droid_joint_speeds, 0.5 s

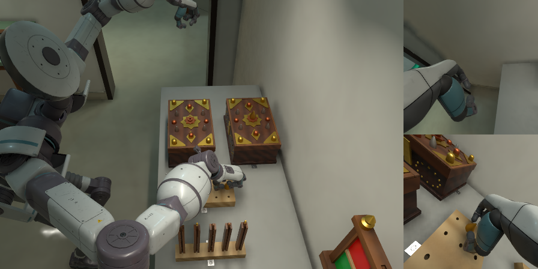R joints 143 45 -121 114 -124 52 -106, 763 -133 46, 0 0 -100, 98 18 0, 17, tips 24 32 134, 25 85 135, 9 54 93. L joints 152 83 -84 112 70 -103 60, 623 557 375, -1 0 -100, -77 -64 1, 10, tips 24 -37 133, 26 -79 135, 9 -54 93. Torso joints 290. Base. Camera 587 -807 1130, 6 66 -74, 100 -6 2

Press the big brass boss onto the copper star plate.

[0.00, 0.00, 0.00, 0.00, 0.00, 0.00, 0.00, 0.90, 0.000, 0.010, 0.000, 0.003, -0.010, 0.000, 0.000, 0.000, 0.000, 0.00, 0.00, 0.00, 0.00, 0.00, 0.00, 0.00, 0.91, 0.000, 0.000, 0.000, 0.000, 0.000, 0.000, 0.000, 0.000, 0.000, 0.000, 0.000, 0.000, 0.000]
